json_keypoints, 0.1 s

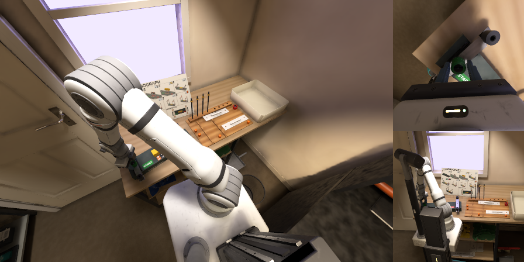R 391 335 82, 0 0 -100, 90 -43 0, 42. Base. Head -23 54. Camera -9 122 776, 54 -23 -81, -39 -92 0
{"arm": {"points": [391.0, 336.0, 201.6, 362.6, 348.7, 81.7, 418.5, 322.3, 81.6]}, "base": [0.0, 0.0, 0.000], "head": [-0.400, 0.939]}

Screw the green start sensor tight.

{"arm": {"points": [390.4, 335.2, 202.1, 359.4, 333.7, 82.1, 421.2, 335.5, 82.1]}, "base": [0.2, 0.0, 0.000]}
